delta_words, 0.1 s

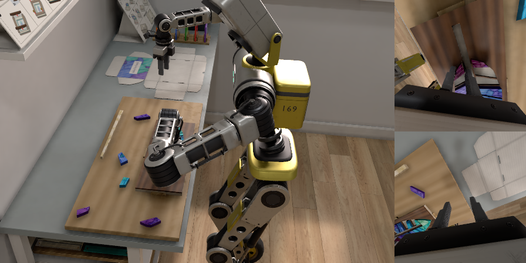R -111 927 1669, 0 100 0, 34 0 94, 45. L -62 1046 1184, 1 100 0, -80 1 61, 24. Base. Camera 1097, 2 60 80, 100 -3 0

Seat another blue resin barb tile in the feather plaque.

R right 0 L up 6 open 10 B500500500
